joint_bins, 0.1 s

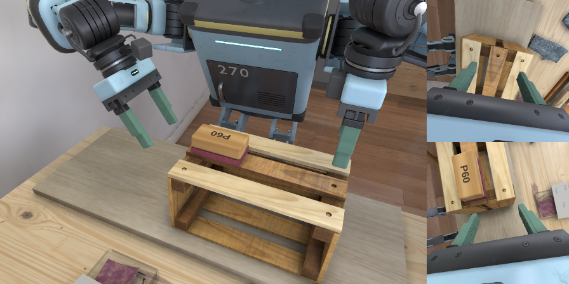R joints 137 39 -92 100 116 -66 -27, 528 -72 227, 3 53 -85, 100 -7 -1, 75. L joints 143 47 -89 101 107 -103 -38, 503 243 258, 0 0 -100, 100 -7 0, 78. Torso joints 318. Base. Camera 945 181 538, -77 -27 -58, -34 94 2

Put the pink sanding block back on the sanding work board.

135 114 126 122 127 118 138 174 128 129 128 128 128 128 127 180 128 128 128 128
